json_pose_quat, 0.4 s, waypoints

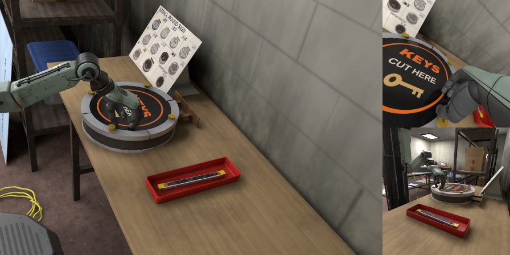R 511 -90 99, -1 0 -100, 97 -23 -1, 33, tips 24 30 149, 31 83 150, 9 83 150, -13 48 80. Base. Camera 75 -1087 908, 48 65 -59, 86 -49 16
{"arm": {"position": [0.511, -0.090, 0.099], "rotation": [0.001, -0.785, -0.619, 0.003], "gripper": 0.033, "thumb": [0.024, 0.030, 0.149], "index": [0.031, 0.083, 0.150], "middle": [0.009, 0.083, 0.150], "ring": [-0.013, 0.048, 0.080]}, "base": [0.000, 0.000, 0.000]}

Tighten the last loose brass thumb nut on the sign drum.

{"arm": {"position": [0.496, -0.126, 0.101], "rotation": [0.001, -0.785, -0.619, 0.001], "gripper": 0.032, "thumb": [0.020, 0.031, 0.148]}}
